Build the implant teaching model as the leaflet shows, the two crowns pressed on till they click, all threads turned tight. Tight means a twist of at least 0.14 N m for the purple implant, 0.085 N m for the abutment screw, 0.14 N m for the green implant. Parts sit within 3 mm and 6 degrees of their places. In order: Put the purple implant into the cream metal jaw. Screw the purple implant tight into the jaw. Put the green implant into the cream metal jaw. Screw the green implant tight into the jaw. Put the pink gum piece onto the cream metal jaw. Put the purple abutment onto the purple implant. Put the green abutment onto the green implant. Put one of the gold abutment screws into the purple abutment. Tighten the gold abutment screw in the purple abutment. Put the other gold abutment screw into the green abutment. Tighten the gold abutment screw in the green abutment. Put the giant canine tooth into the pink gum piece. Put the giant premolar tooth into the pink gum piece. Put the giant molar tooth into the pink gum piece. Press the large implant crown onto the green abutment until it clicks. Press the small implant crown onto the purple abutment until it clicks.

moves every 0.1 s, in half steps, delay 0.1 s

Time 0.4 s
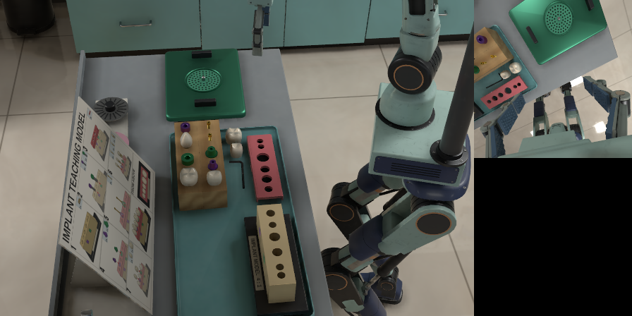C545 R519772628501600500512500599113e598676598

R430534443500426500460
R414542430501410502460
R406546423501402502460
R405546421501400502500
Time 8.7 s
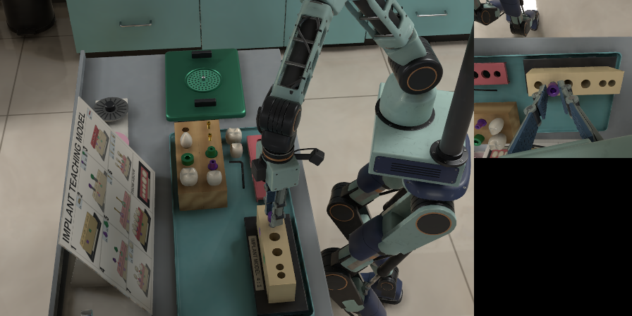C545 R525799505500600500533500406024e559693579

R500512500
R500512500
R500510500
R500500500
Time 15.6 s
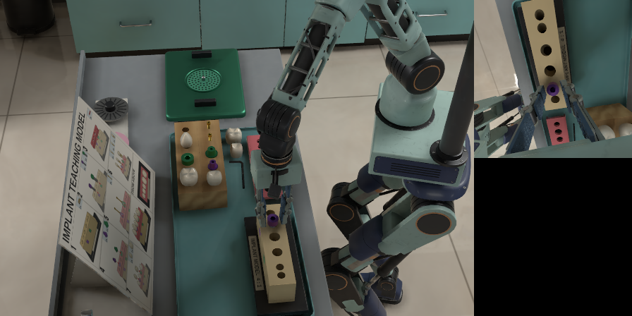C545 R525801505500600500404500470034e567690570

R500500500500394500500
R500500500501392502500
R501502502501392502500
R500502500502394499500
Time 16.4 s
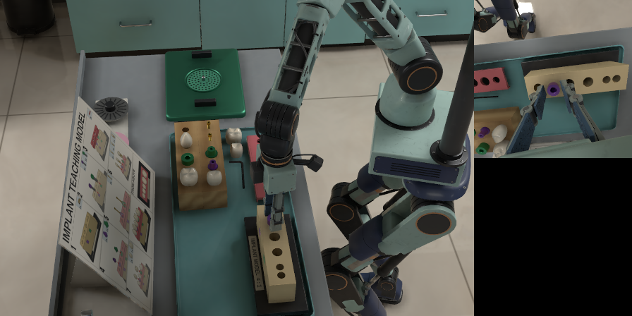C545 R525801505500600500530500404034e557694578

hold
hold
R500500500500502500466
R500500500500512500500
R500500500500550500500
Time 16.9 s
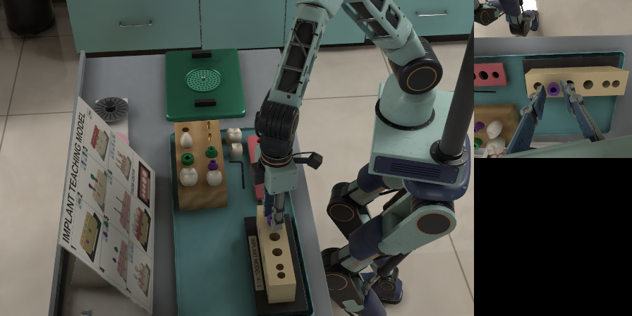C545 R525801505500600500533500405034e556695579

R500500500500588500500
R498500501500604500500
R500500500500608500500
R500500500498608501500
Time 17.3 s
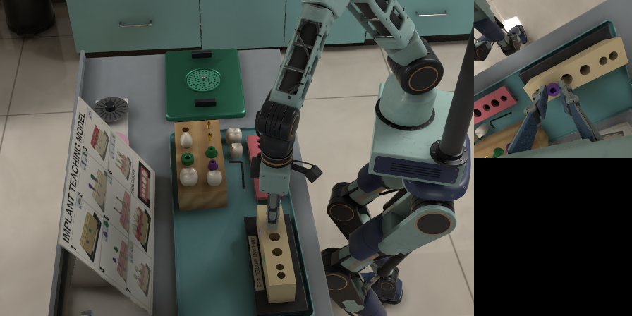C545 R525802505500600500477500403024e560693576

R498500501498608501500
R498500501500608500500
R500500500500608500500
R500500500500608500500
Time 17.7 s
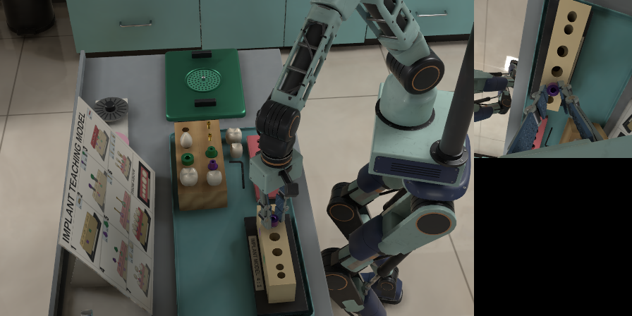C545 R525802505500600500413500451024e565690572

R500500500500606500500
R500500500500606500500
R500500500500606500500
R500500500498608501500
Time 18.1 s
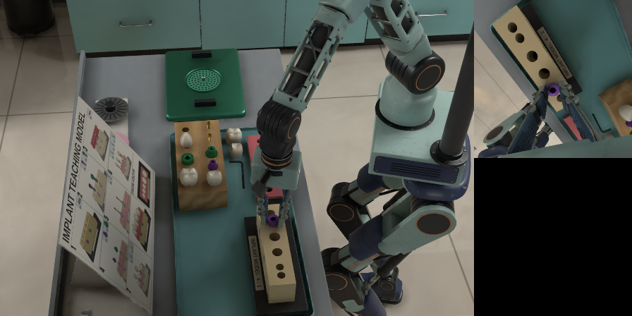C545 R525802505500600500405500530024e569689568

R500500500498608501500
R500500500500608500500
R500500500499606498500
R500500500497608499500
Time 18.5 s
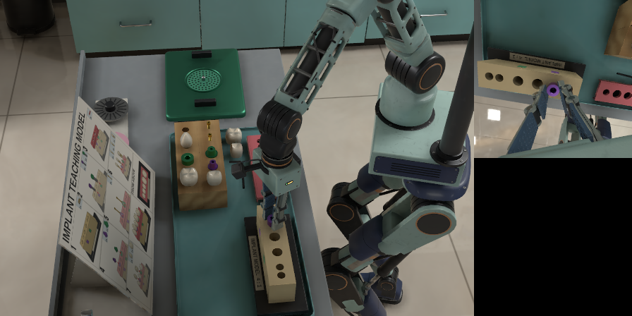C545 R525802505500600501458499591024e573688564

R500500500498606501500
R500500500498608501500
R500498500498608501500
R500498500498606501500
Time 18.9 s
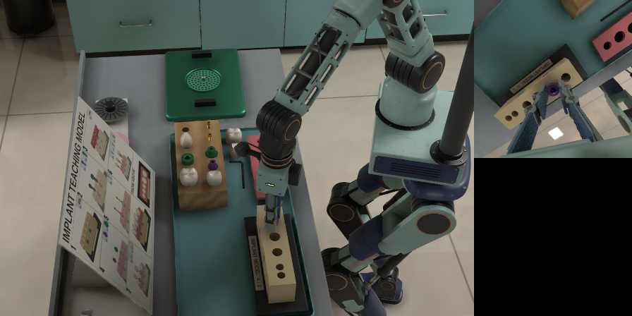C545 R525802505500600501538499592024e577688561

R500498500498608501500
R500498500498606501500
R500498500498606501500
R500498500498606501500
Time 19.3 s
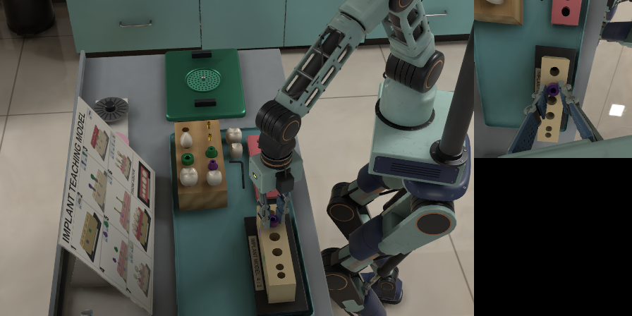C545 R525802506500600500594499535024e580688558

R500498500500598500500
R499498498500558500500
R500498500500520500500
hold
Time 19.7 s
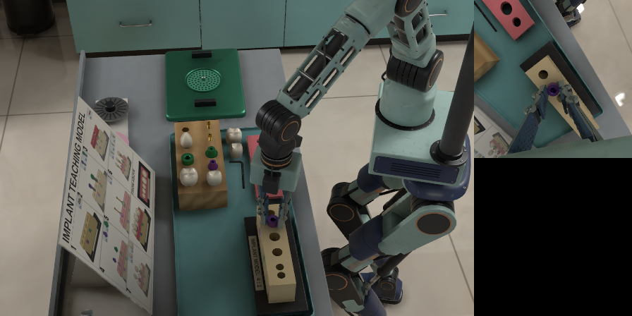C545 R525803506500600500596500471024e582689555

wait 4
R500496500
hold
hold
R500496500500498500510
R500496500500488500500
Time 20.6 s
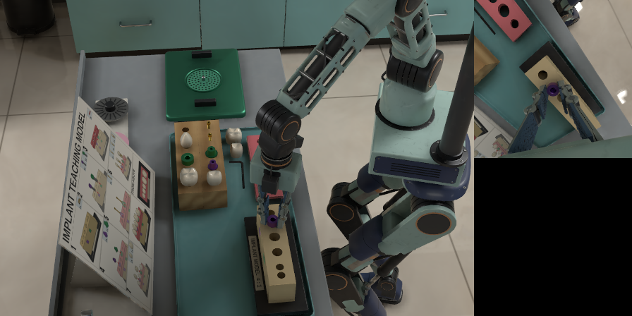C545 R525803506500600500595500469024e582689555

R500496500500452500500
R500500500500414500500
R500502500501396502500
R501502502501392502500
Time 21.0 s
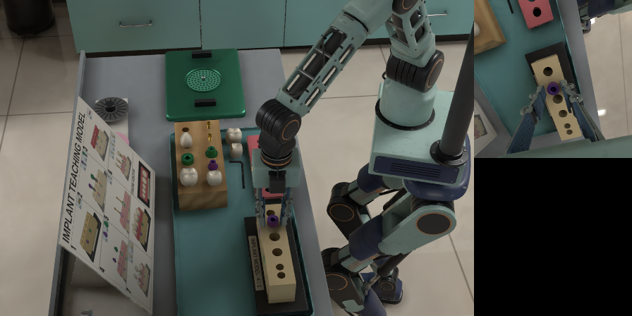C545 R525802505500600500599500515034e581688557

R501500502500392500500
R500500500502394499500
R500500500502394499500
R500500500500392500500
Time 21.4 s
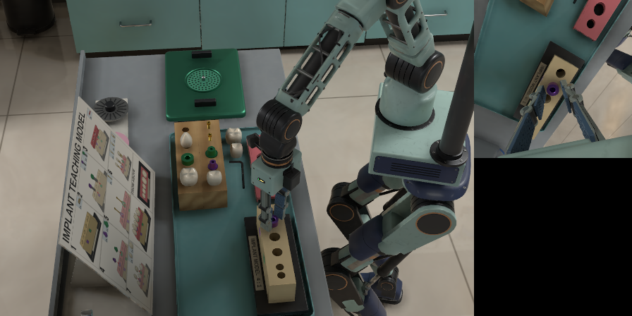C545 R525802505500600500557500582034e578688560

R498500501500394500500
R500500500501394502500
R500500500500392500500
R500500500502392499500
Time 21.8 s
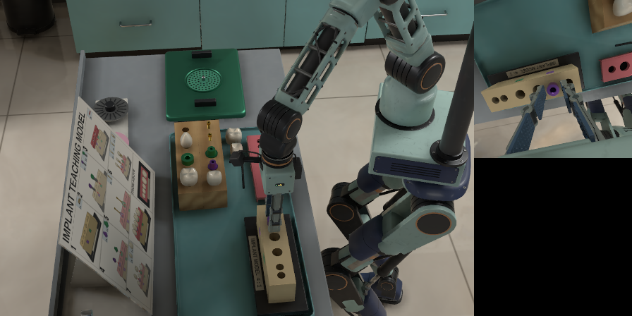C545 R525802505500600500478500598034e575688564

R500500500502394499500
R502502499500392500500
R500500500500394500500
R500500500501396502500
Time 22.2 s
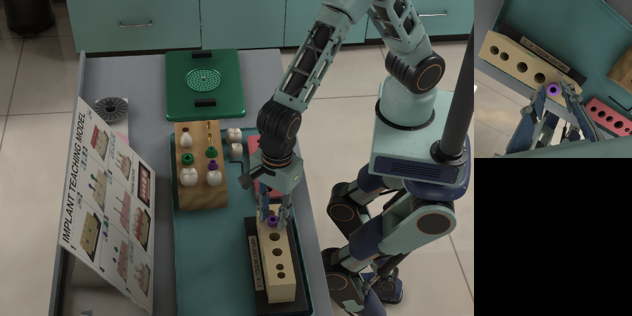C545 R525802505500600500413500550034e571689567

R500500500501394502500
R501500502502392499500
R498500501502394499500
R500502500500394500500
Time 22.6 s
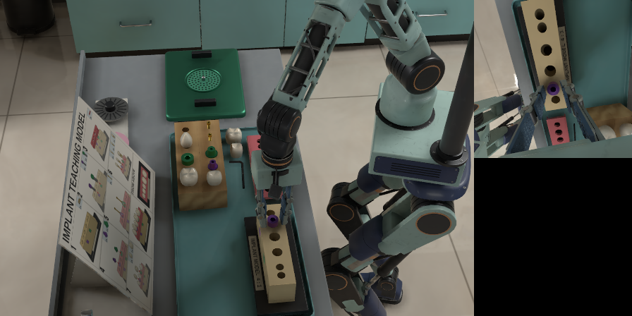C545 R525802505500600500404500470034e567690570

R500500500500394500500e484506513
R500500500500394500500
R500502500500394500500
R501502502500394500500
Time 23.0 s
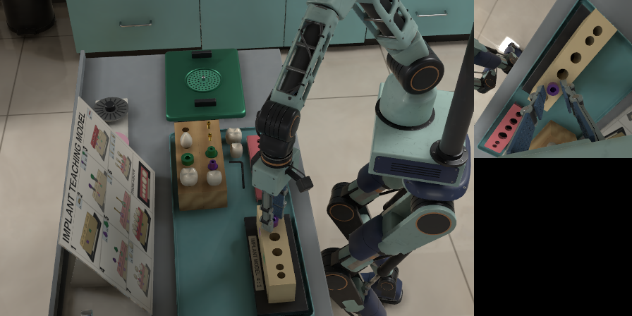C545 R525802505500600500456500410034e562691574

R500500500500392500500
R500500500501400502500
R500500500501440502500
R502500499500480500500
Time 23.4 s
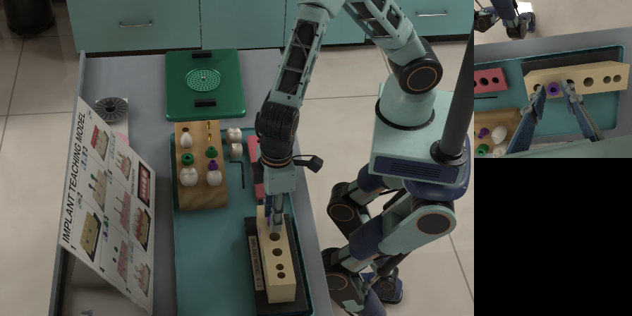C545 R525802506500600500529500404034e557694578

hold
hold
R498500501500500500500
hold
R500500500500502500466
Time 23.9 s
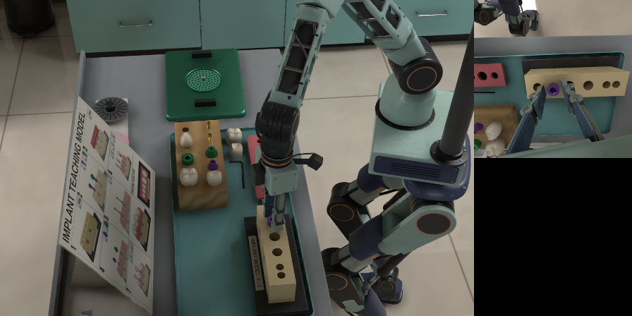C545 R525802505500600500533500406034e557695579

R502500499500504500500
R500500500500528500500
R500500500500570500500
R500500500500598500500
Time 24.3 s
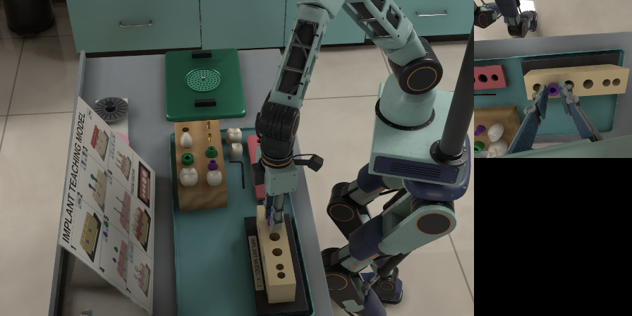C545 R525802505500600500524500403024e557694578

R500500500499608498500
R500500500500608500500
R500500500500608500500
R501500502500606500500
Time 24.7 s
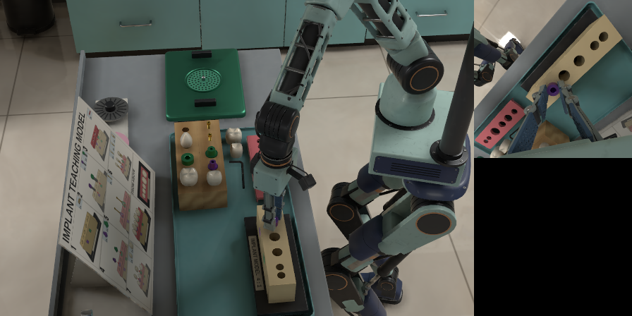C545 R525802505500600500448500415024e562692574

R501500502500606500500
R501500502500608500500
R500500500500608500500
R500500500500606500500
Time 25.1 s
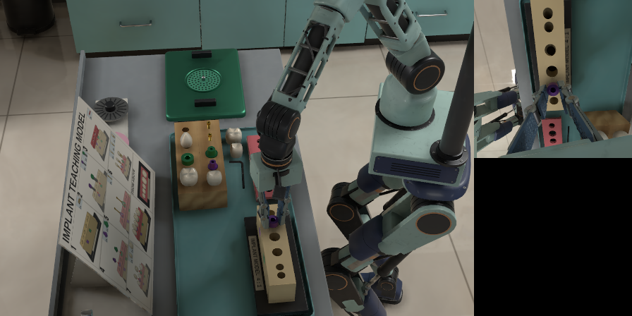C545 R525803505500600500402500480023e567690570

R501500502500608500500
R501500502498608501500
R501500502498606501500
R500498500499608498500
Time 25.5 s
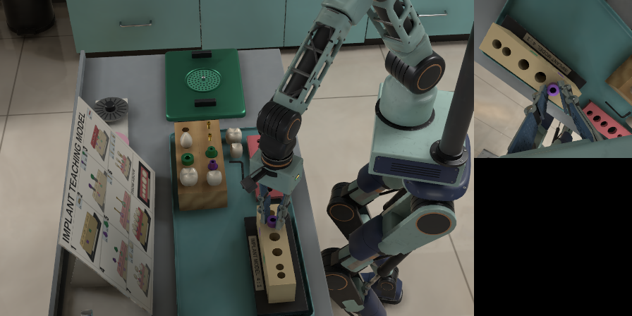C545 R525803505500600500419500558023e571689566

R500498500499608498500
R500498500500608500500
R500498500500606500500
R500498500498608501500
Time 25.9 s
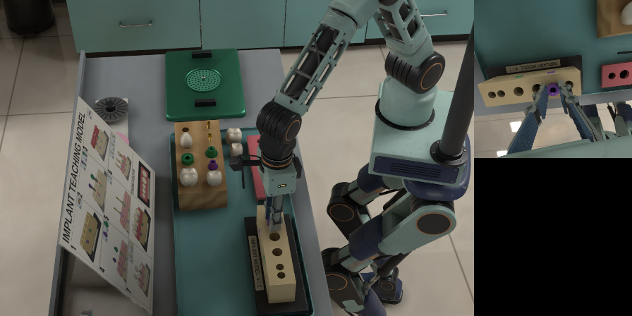C545 R525803505500600501488499599023e575688563

R500498500498608501500
R500498500498606501500
R502498499498606501500
R502498499498606501500
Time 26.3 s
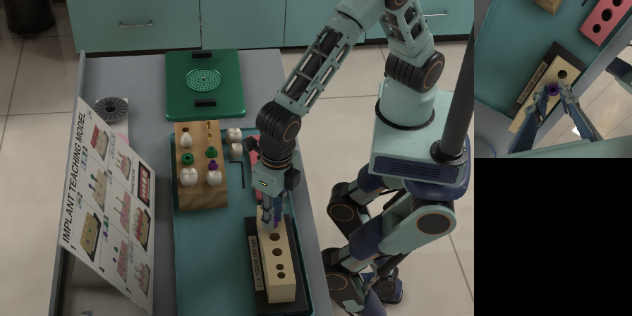C545 R525803505500600501564500576023e578688559

R502498499498608501500
R502498499498608501500
R502498499500604500500
R500498500500580500500
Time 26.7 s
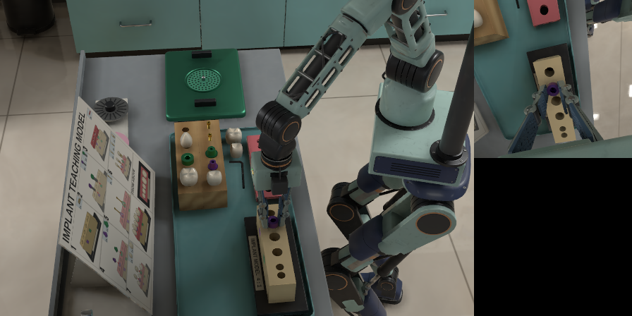C545 R525803506500600500600500505023e581688556

R500498500500538500500
hold
hold
R500498500500498500510
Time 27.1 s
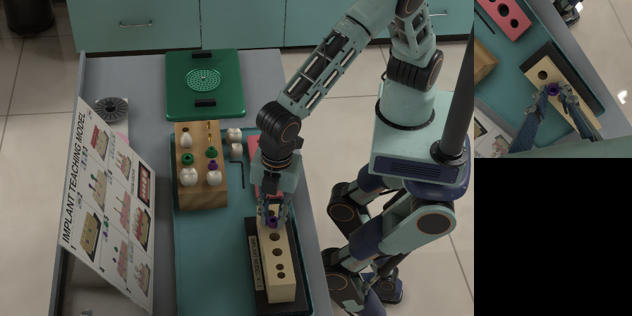C545 R525803506500600500595500469023e583689554

R500498500500490500500
R500498500500456500500
R500500500500420500500
R500500500500404500500
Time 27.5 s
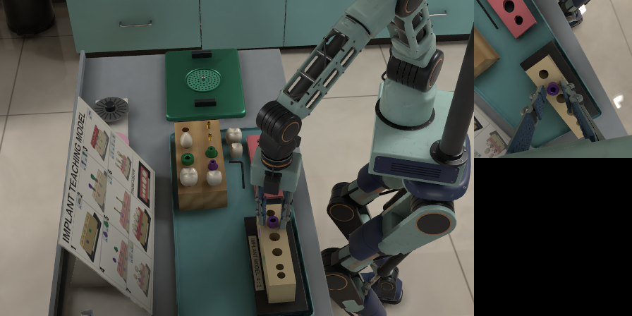C545 R525803505500600500599500484034e582689555

R501500502500402500500
R501500502500402500500
R500500500500402500500
R500500500501404502500
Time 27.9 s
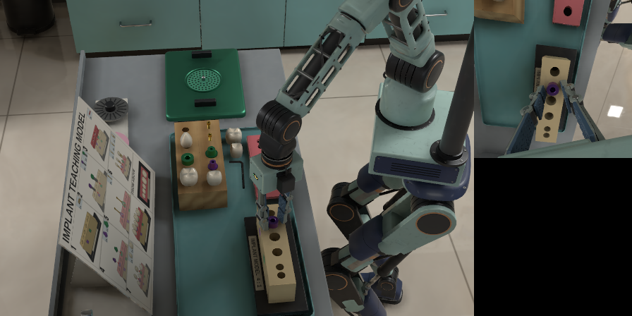C545 R525803506500600500584500555034e579688559

R500500500501402502500
R500500500502402499500
R500500500502402499500
R500502500500404500500
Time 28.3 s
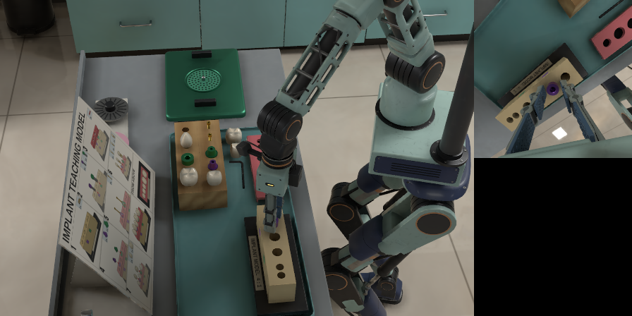C545 R525803505500600500523500597034e576688562

R500502500500404500500
R500500500500402500500
R500500500501404502500
R500500500503404501500
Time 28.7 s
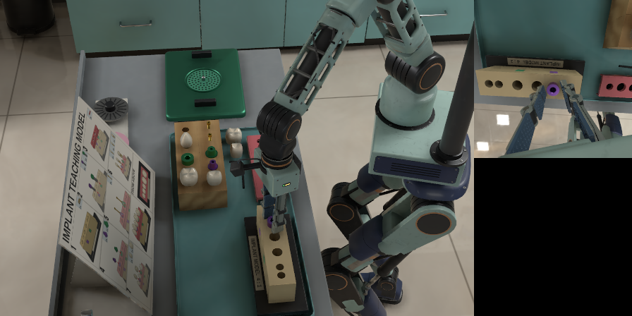C545 R525803505500600500451500587034e573689565

R500500500502402499500
R498500501500402500500
R498500501500402500500
R500500500500404500500
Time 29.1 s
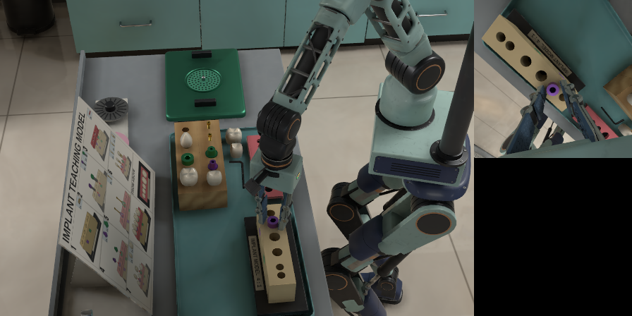C545 R525803505500600500405500530034e569689568

R500500500500410500500
R501500502500444500500
hold
hold
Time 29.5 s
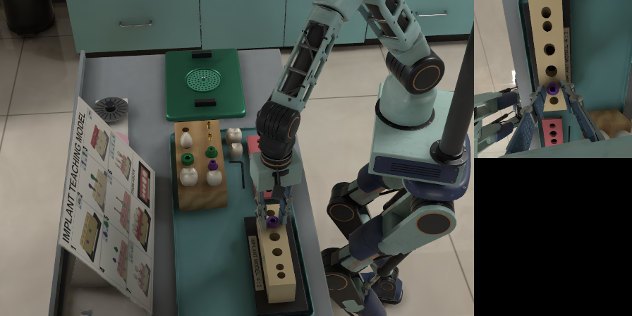C545 R525803506500600499405500470034e566690571

hold
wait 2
R500502500
hold
hold
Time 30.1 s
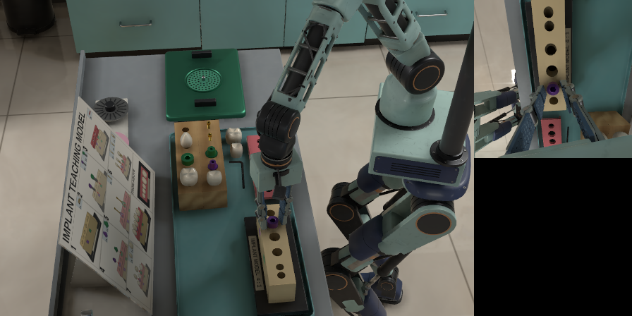C545 R525803506500600499405500469034e566690571

hold
R500500500500500500466
hold
hold
hold
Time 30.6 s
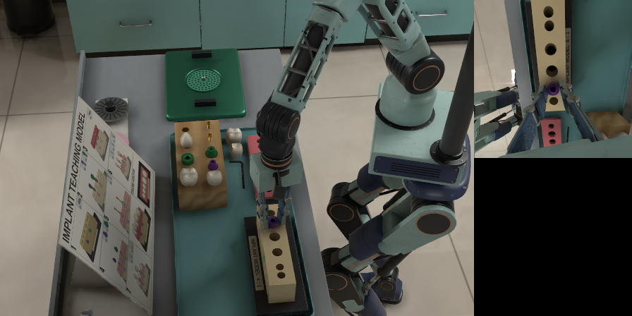C545 R525803506500600499405500469024e566690571

hold
hold
R500500500500524500500
R500500500500568500500
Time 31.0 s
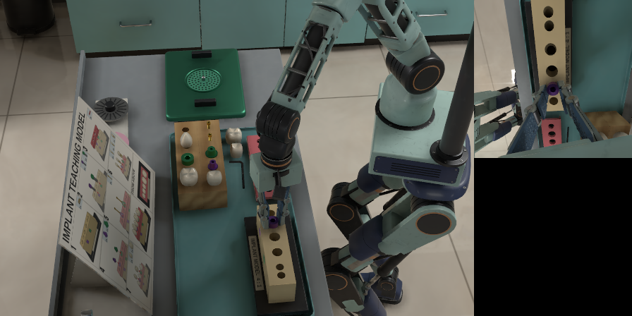C545 R525803506500600499405500469023e566690571

R500500500500598500500
R500500500500604500500
R499500498500606500500
R499500498500606500500
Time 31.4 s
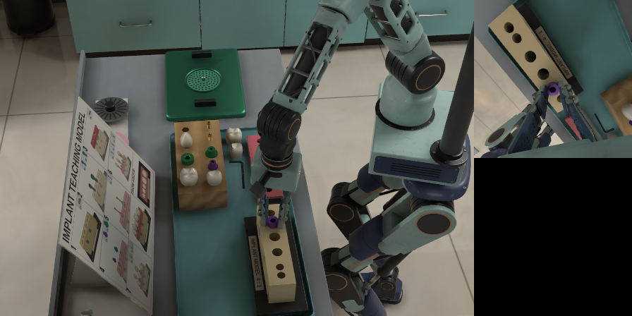C545 R525803506500600500406500533023e569689568

R499500498500606500500
R497500499498608501500
R498500501498608501500
R498498501498608501500
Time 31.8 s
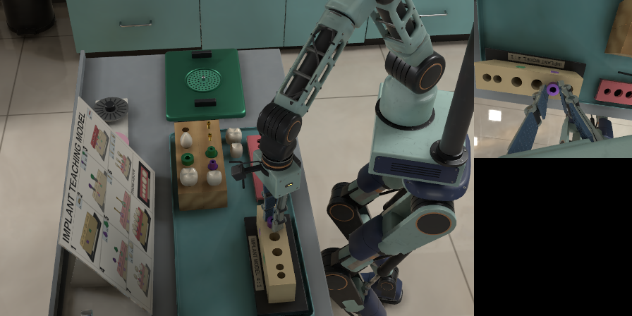C545 R525804505500600501459499591023e573689564

R498498501498598501500
R498498501498582501500
R498498501498564501500
R498498501498548501500
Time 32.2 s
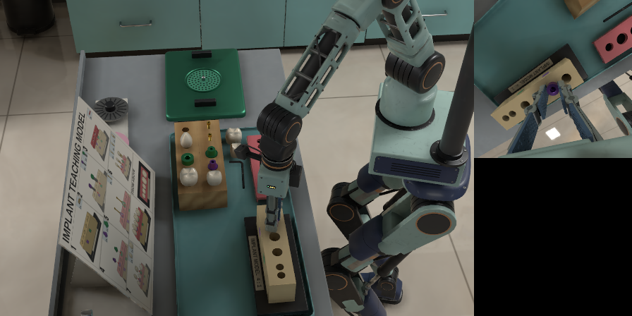C545 R525804505500600501531499595023e576689561

R498498501498534501500
R498498501498526501500
R498498501500522500500
R498498501500520500500
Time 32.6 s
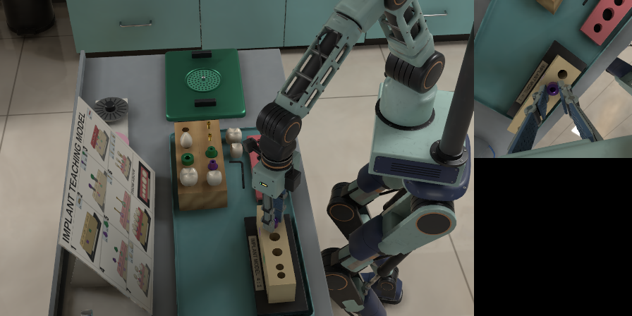C545 R525804505500600500557500582023e577689560

R499498503500518500500
R499498503500512500500
R499498503500508500500
R499498503500508500500
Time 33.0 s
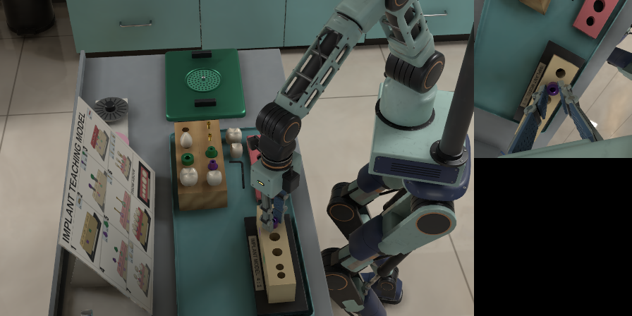C545 R525804505500600500567500574023e577689559

R499498503501508502500
R499498503501506502500
R499498503500506500500
R499498503500508500500
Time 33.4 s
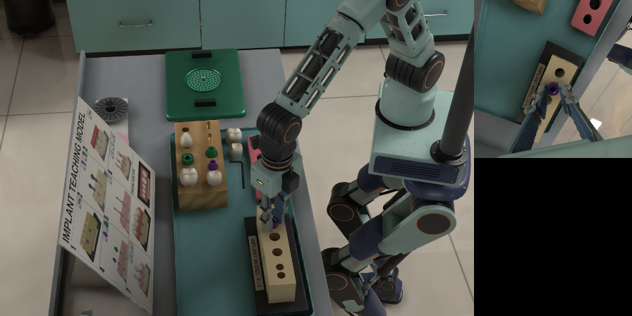C545 R525804505500600500571500570023e578688559

R500500500500500500500
hold
hold
hold
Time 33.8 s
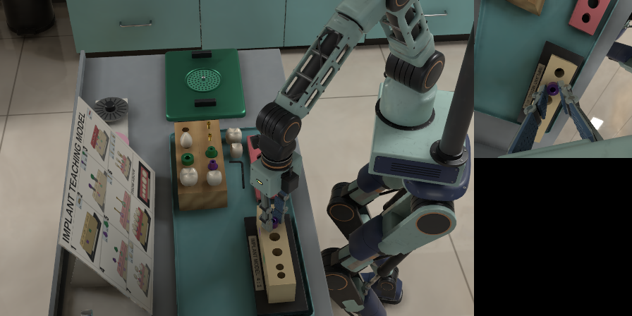C545 R525804505500600500572500569023e578689559

hold
R500500500500498500519
hold
hold
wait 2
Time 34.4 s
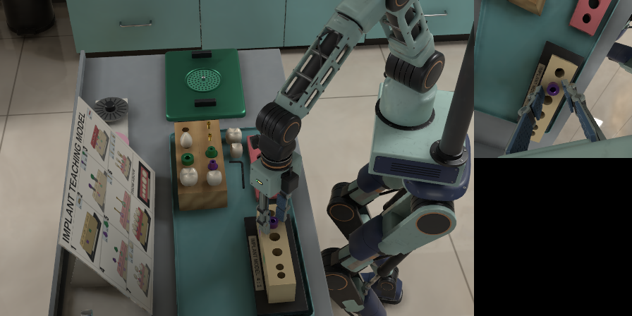C545 R525804505500600500572500570043e578689559

R500492500
R501482502
R496462506500492500500
R488444514500482500500
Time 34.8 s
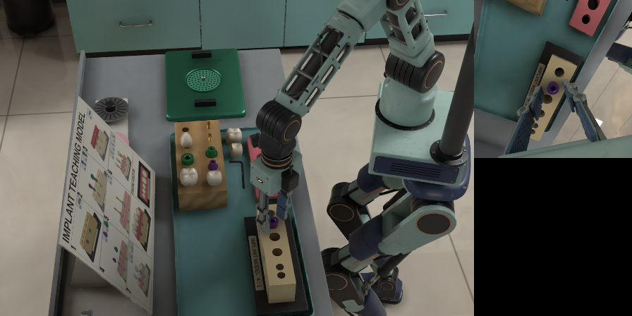C545 R525802505500600500572500570043e578688560

R475444528500466500500
R463458540500446500500
R448474557502428499500
R438484568502414499500
